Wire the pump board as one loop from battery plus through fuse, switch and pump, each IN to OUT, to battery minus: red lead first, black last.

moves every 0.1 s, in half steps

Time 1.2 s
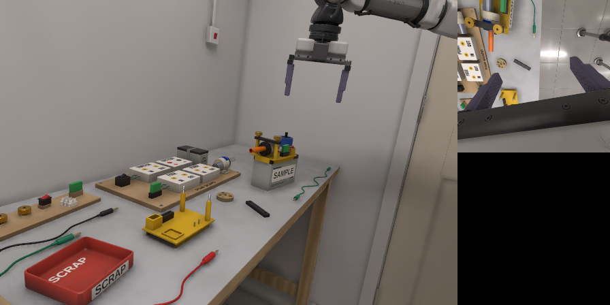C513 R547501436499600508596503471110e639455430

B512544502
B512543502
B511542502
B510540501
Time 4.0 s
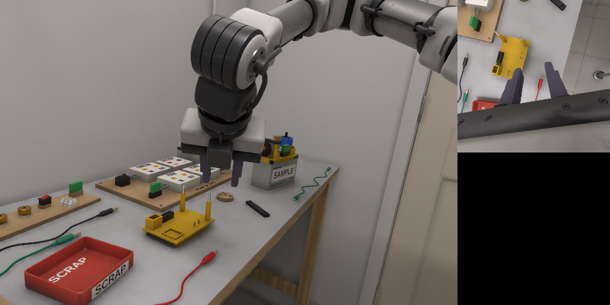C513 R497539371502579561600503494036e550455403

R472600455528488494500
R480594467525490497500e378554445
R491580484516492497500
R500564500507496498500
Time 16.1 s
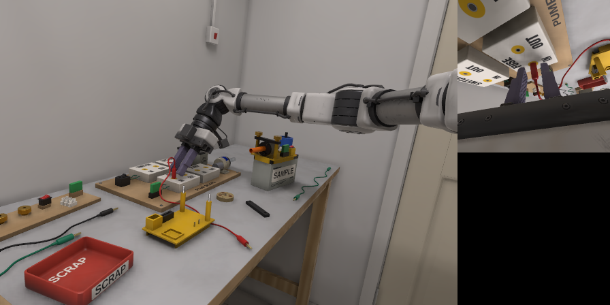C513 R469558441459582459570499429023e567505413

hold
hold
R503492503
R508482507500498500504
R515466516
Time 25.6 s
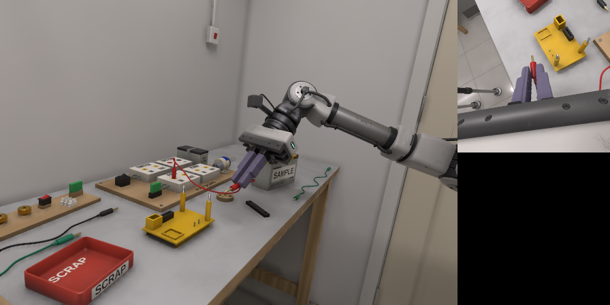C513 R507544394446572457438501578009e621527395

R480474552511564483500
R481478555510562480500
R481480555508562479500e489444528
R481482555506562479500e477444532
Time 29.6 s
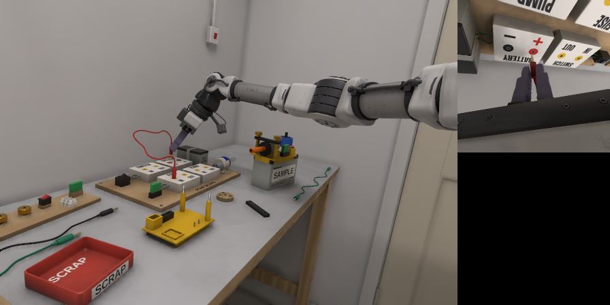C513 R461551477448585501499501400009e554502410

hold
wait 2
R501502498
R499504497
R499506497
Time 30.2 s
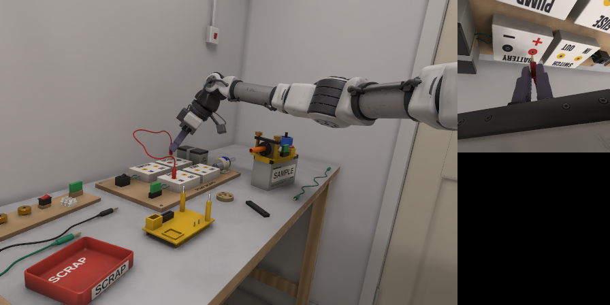C513 R461551476448585501499501400009e554502410

R498506495
R499510497
R500512500
R500516500
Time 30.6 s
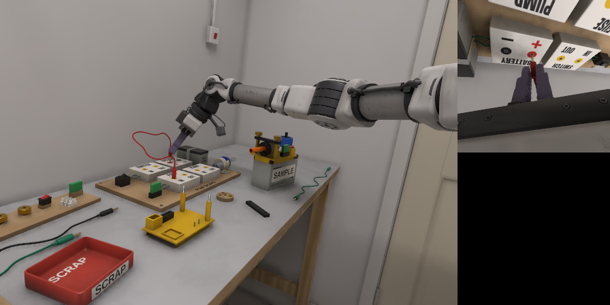C513 R460553476448585501499501400009e554503410

R501514498
R500510500
hold
hold
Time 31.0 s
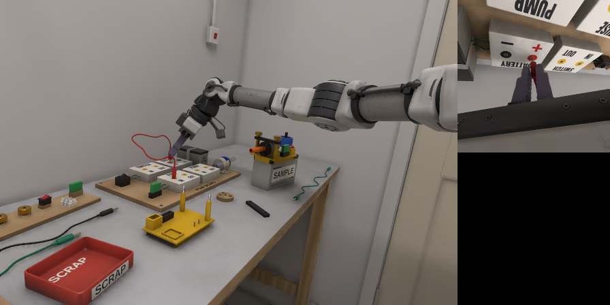C513 R460555476448585501499501400009e554504410

hold
R500514500
R501524498
R501532498
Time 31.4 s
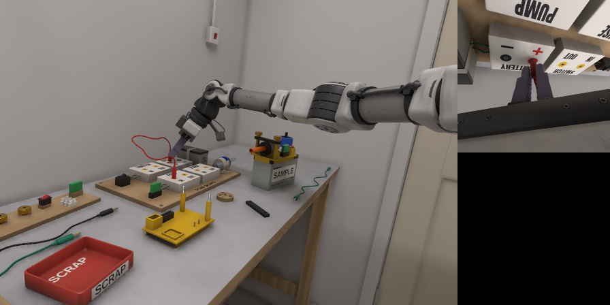C513 R460557476447585501499501400009e554505410

R501530498
R500530500
hold
hold
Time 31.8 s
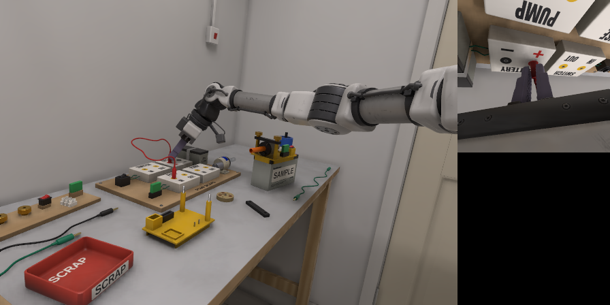C513 R460558476446584501499501400009e554506410

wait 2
R500510500
R500498500
R500496500
R500494500
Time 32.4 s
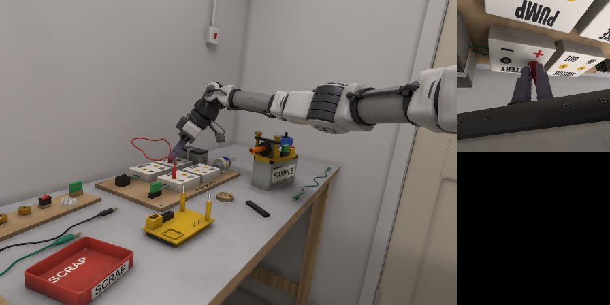C513 R460558476448585501499501400009e553505410

hold
hold
R500498500500500500514
R500500500
hold
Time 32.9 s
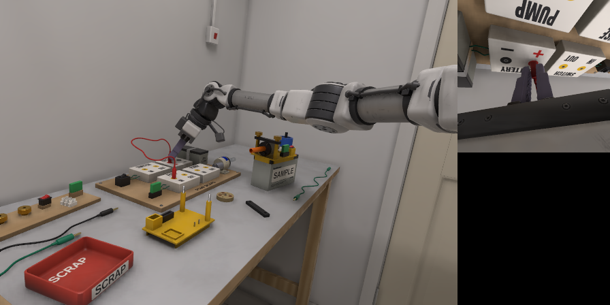C513 R460558476448585501499501400016e553505410

hold
hold
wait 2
R504492500
R511482500500500500503
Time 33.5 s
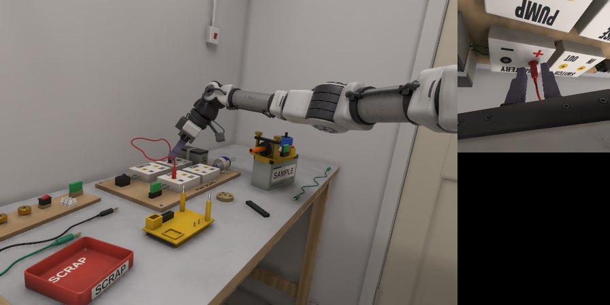C513 R460558476448585501499501400023e553505410

R520462499
R524444498
R521422495
R512406490
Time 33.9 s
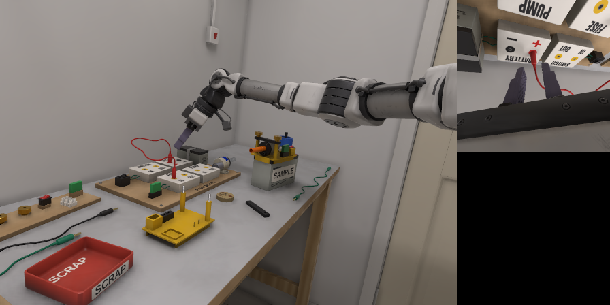C513 R465546476448585501499501400026e560501412

R497400469
R484408447
R471432418501498498500e522486504
R464458398501496496500e518492503
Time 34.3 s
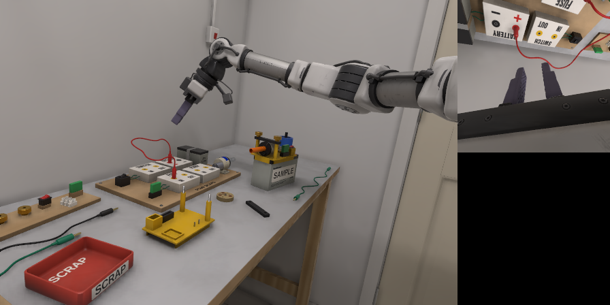C513 R463529468448585502499501400026e566494414

R462484387506490489500e504490501
R464504381510484480500
R464518380515476472500
R466526382518470464500
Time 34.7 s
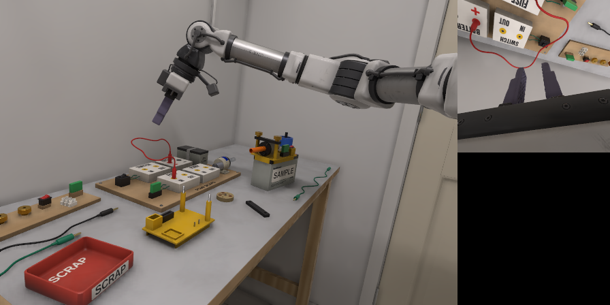C513 R455526444457590503508507401026e563491414

R467532385521468461500
R468536387522468459500
R469538390522466459500
R468540392522466459500
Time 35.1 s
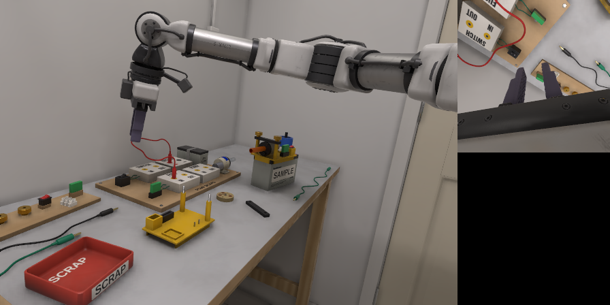C513 R448534417485598512537516409026e546484409

R468542392522466459500
R468544394522468459500
R468546394522468459500
R469546396524466460500
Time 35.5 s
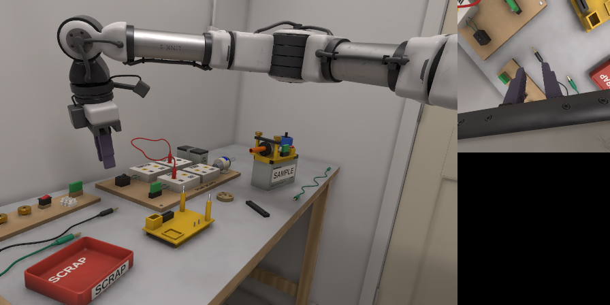C513 R441543395510596527562515423026e524483396

R468548398524466460500
R467550400522468459500
R471552412520472465500
R478554429518474470500
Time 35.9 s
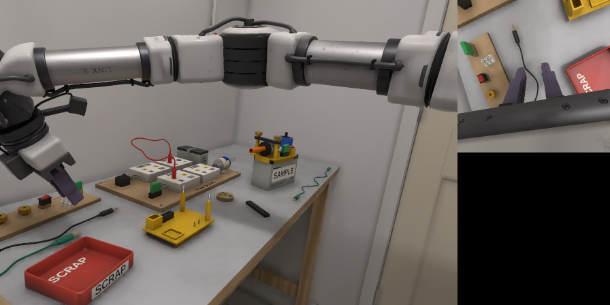C513 R435554374528584546581505442026e503487374

R489552462512482481500
R499550487506492489500
R503538503501498496500
R505526504
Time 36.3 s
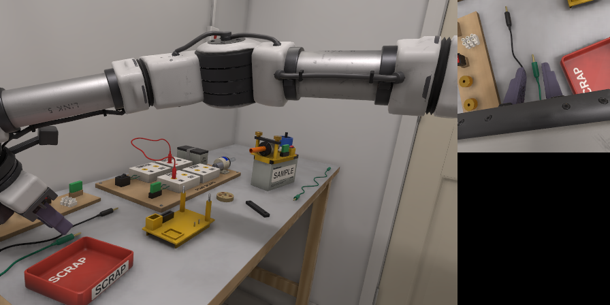C513 R433563369532578553586500449026e498494365

R501512503
hold
hold
R500500500
R500500500500500500492
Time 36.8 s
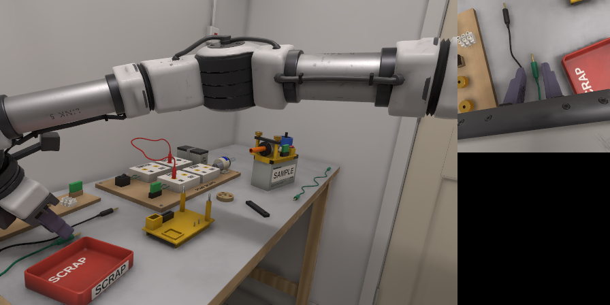C513 R434565370532579553586500449026e498495365

R502504501
R502508501
R501510503499500502500
R501510503
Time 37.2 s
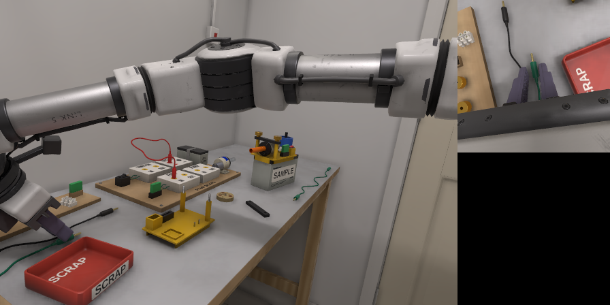C513 R434566370531579553586500449018e499495366

R502510501
R500510500
R498510499
R500510500
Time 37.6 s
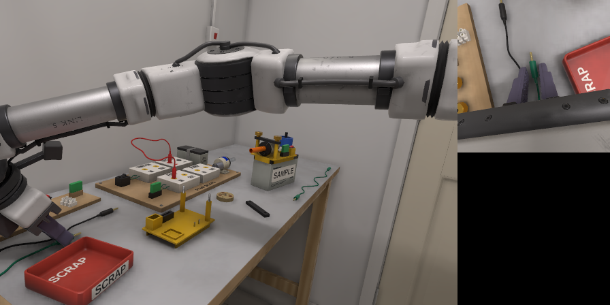C513 R434569370531579553586500449018e499496366

R500510500
R500510500
R500500500
hold
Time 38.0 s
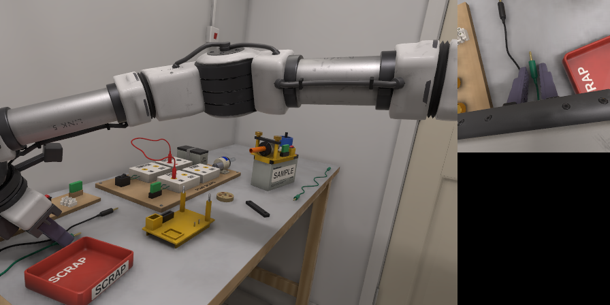C513 R434569370531579553586500449018e499497365

hold
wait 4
R500500500500500500481
hold
hold
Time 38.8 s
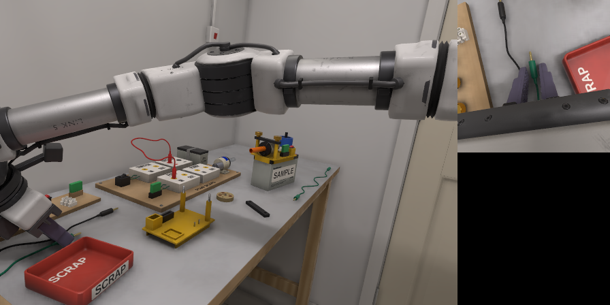C513 R434569370531579553586500449012e499497366

hold
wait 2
R500498500
R500486500
R500472500
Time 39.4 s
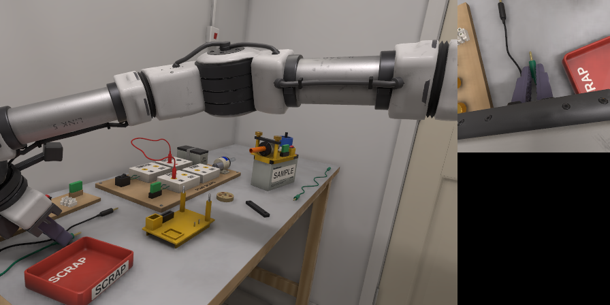C513 R434569370531579553586500449009e499496366

R500450500
R500440500
R500456500e500466504
hold
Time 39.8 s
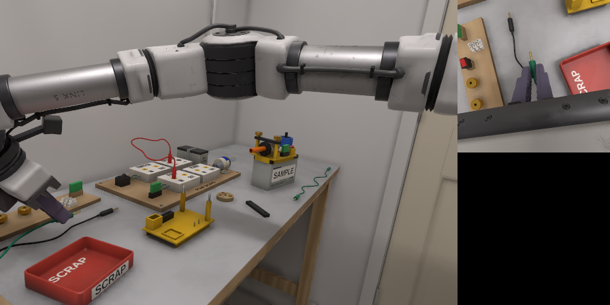C513 R434558370531579553586500449009e499490367

R500498500
hold
R501498503
R507488509
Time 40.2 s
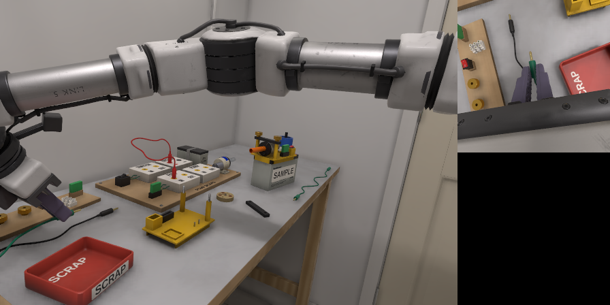C513 R434558370531579553586500449009e499489367

R517472522e513460522
R532448540499502504500e534434547
R543428555495506509500e552416565
R551418564488512519500e576412582
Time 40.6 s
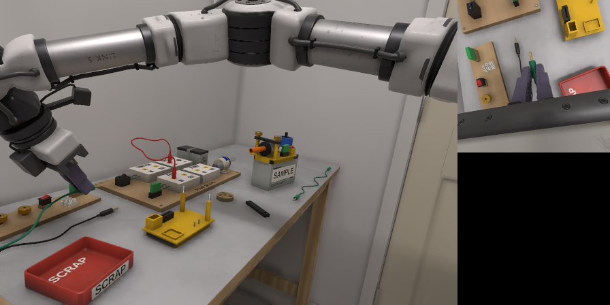C513 R441546379528582550585503447009e506477376

R552416567482518530500
R553420569477524538500
R550422572473526543500e633462595
R546422575472526545500e641478586
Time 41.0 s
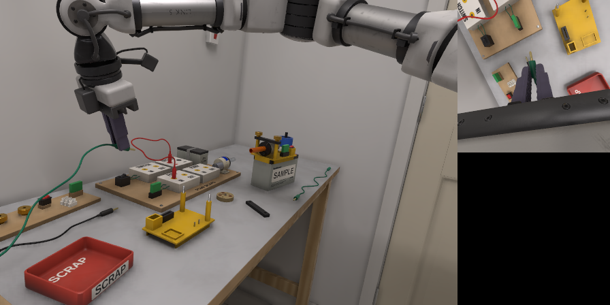C513 R452529394510594532572516432009e529464396

R545424579471528547500
R544426581473528548500
R544428581474526546500
R543430583472526545500
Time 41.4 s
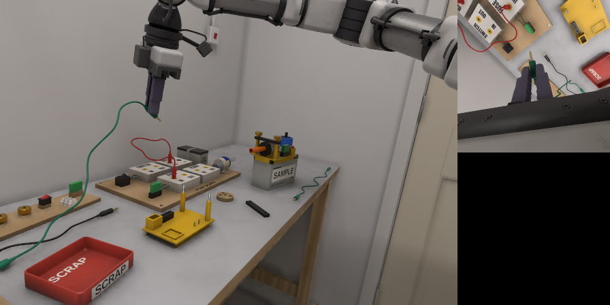C513 R461513411481597515551522417009e559462408

R541436588471526547500
R528458590473528548500e604534518
R507486588473528548500
R471522581473526548500
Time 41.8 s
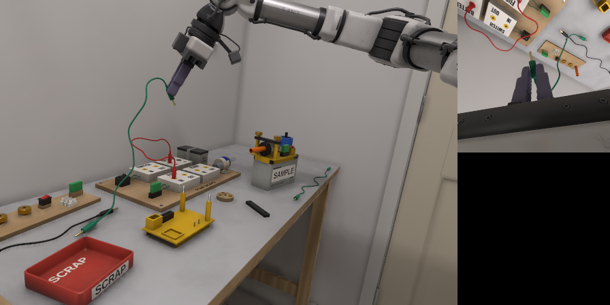C513 R465506429451587502526517405010e581469413

R445554577473526548500
R433576571474526546500
R435584565477526543500
R443594560483520534500
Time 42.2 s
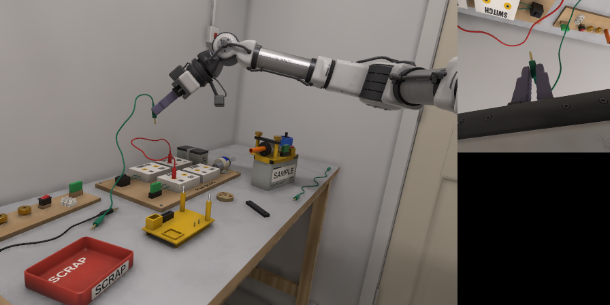C513 R452522444426568499504504400010e581491415

R455602556488514525500
R470604546493508512500
R481598533
R489582517500500500500
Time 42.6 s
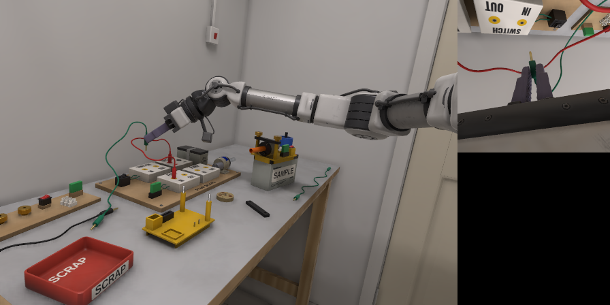C513 R447542453421561500499499400010e575507413

R495566507
R499544502
R500528500
R500512500
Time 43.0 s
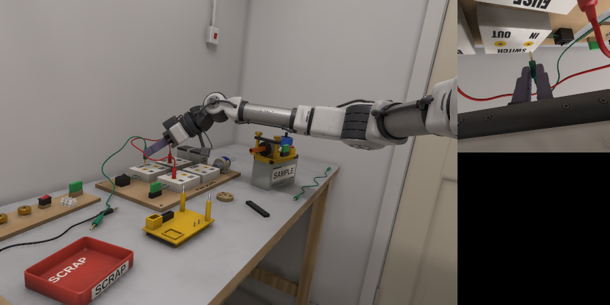C513 R447551454421561500500499400010e573513412

hold
hold
hold
R500504500
R500506500
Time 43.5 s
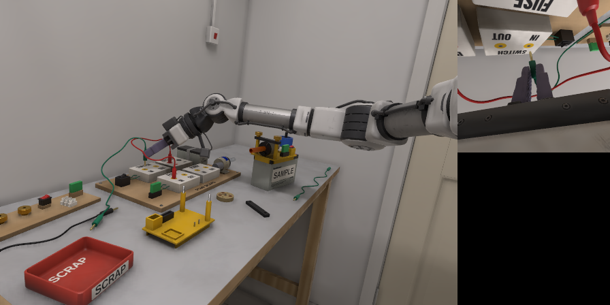C513 R447551454421561500500499400010e573513412

R500508500
R500508500
R500512500
R500514500
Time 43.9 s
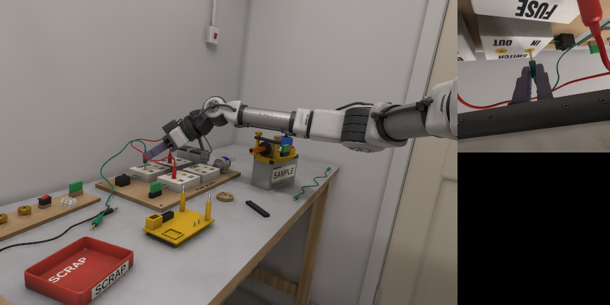C513 R447553454421561500500499400010e573514411

R500514500
R500512500
R500510500
hold
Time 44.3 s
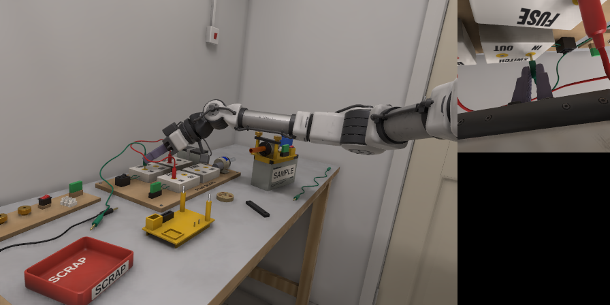C513 R446555454421561500500500400009e573515411

hold
hold
R500516500
R500528500
R500536500
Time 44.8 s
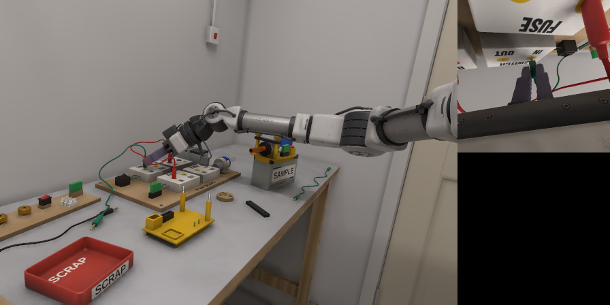C513 R446556454420560500500500400009e573516411

R501536498501500498500
R501536498
hold
hold
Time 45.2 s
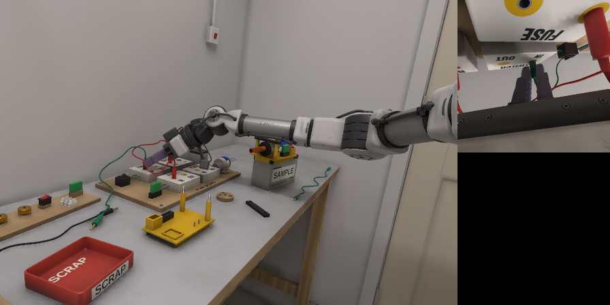C513 R447558454419559501499500400009e573518410

hold
hold
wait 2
R498512499
R498498499
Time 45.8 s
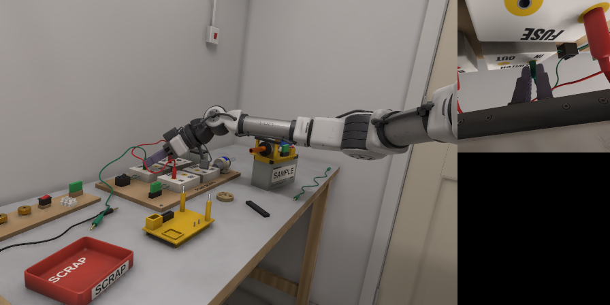C513 R447558454420560501499500400009e573518410

R498496499
hold
hold
R500496500500500500514
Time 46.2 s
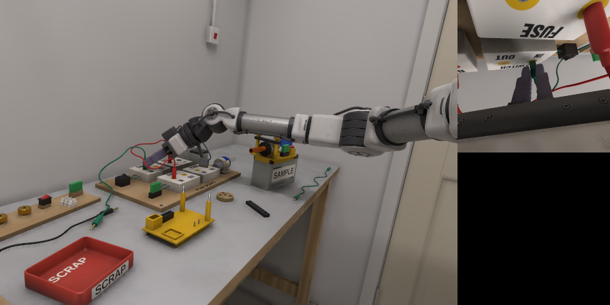C513 R446558454421562500499500400009e572516411

R500498500
hold
hold
hold
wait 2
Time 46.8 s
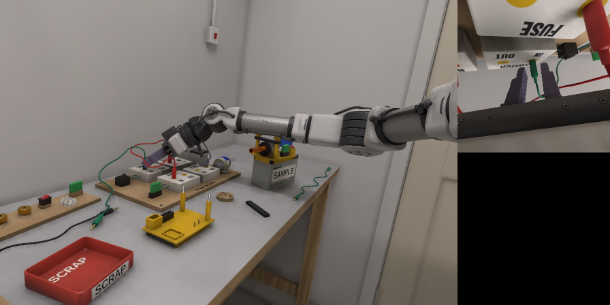C513 R446557454421562500499500400023e572516411

R507494498
R517486500500500500512
R530470501
R539454500
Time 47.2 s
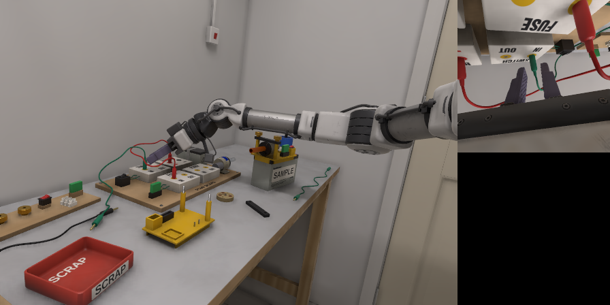C513 R451553454421561501499500400027e576515411

R532430499
R520410497e524462509
R506396485500496500500
R495400473499490497500
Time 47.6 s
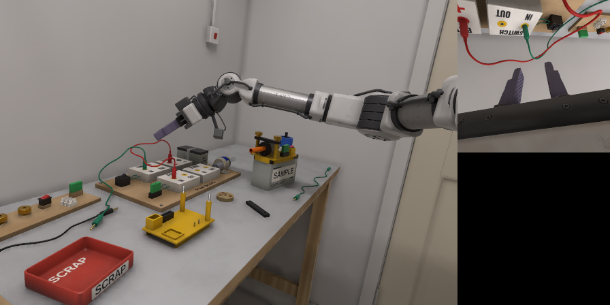C513 R454534452421562499501500400035e582507413

R491424462501476492500
R490452453503462486500
R492478454505448482500
R494494459506442479500
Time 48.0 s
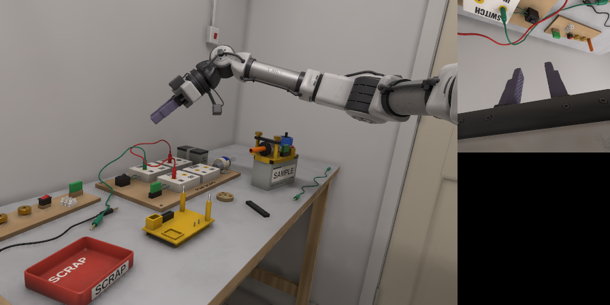C513 R453525443431570479530501405035e575499414

R497504463509438478500
R498506465510438478500
R500508466513438482500
R501510468515438482500
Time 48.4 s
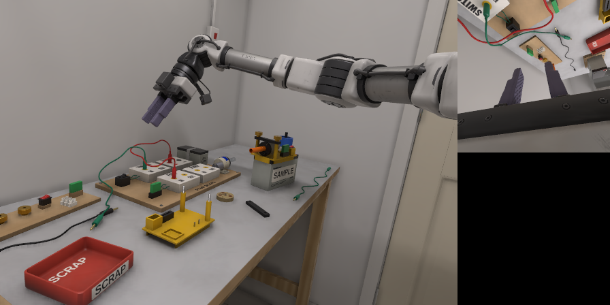C513 R452526435457581460569501427035e556492412

R502512471519438484500
R499512474520438486500
R500514477521438489500
R500516477521436491500
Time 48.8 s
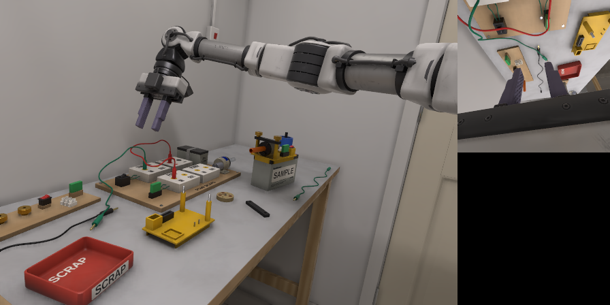C513 R453529430483589458594501465035e539486406

R500516478522436493500
R498516478523438496500
R499516480524438498500
R496514481525438501500
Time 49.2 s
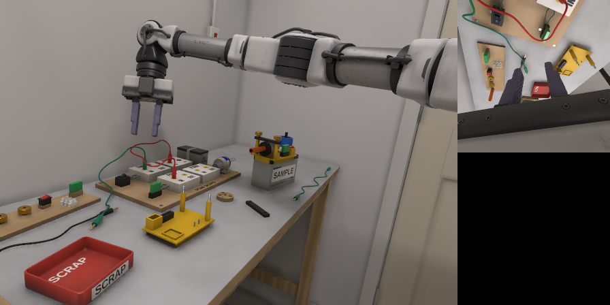C513 R452532426500595469600501504035e531484401

R496516483524438505500
R494518483521438506500
R494518483520438510500
R490516481519438512500
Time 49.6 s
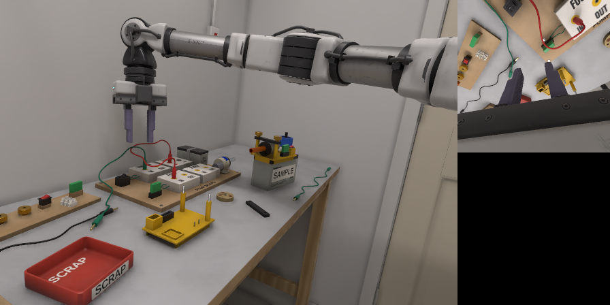C513 R451536422506599489585501553035e533483402

R490516481518438513500
R488518481517438517500
R490518481514438518500
R488518481512440519500
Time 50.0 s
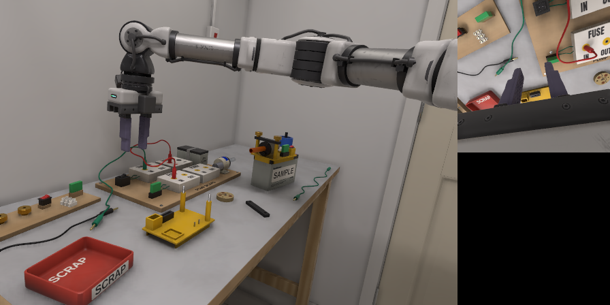C513 R449539418498600501558501582035e540483406

R487518478509440521500
R487518478507438522500
R487516478507438522500
R486516475504438523500
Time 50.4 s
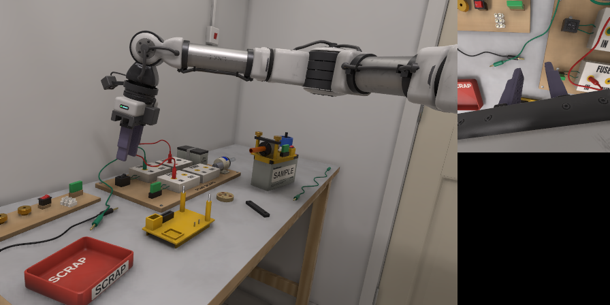C513 R446543413479598502511500599035e548487409

R487518473500438523500e528544511
R487518473496438522500
R487518472494438521500
R489516472493438523500
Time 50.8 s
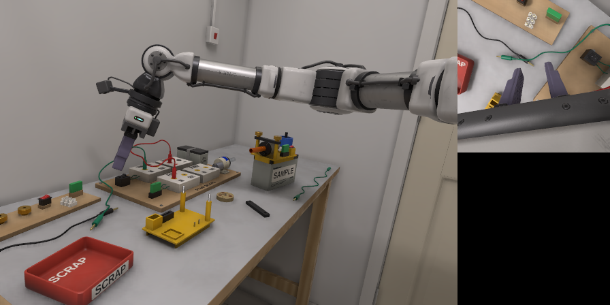C513 R443547407466593487466501594035e553496411

R492516471490438522500
R494518472488438521500
R492518469487436518500
R494518470485436518500
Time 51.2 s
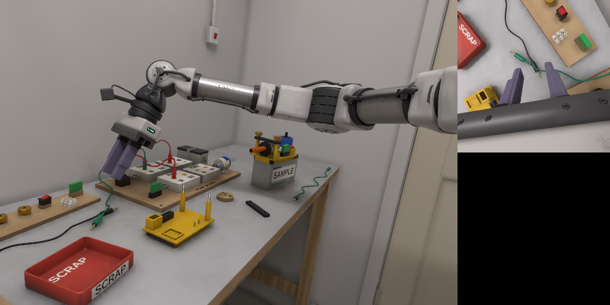C513 R441550401465586463428501570035e553506410

R496516471482438514500
R498518471481438512500
R501518470481436510500
R500518472479438509500
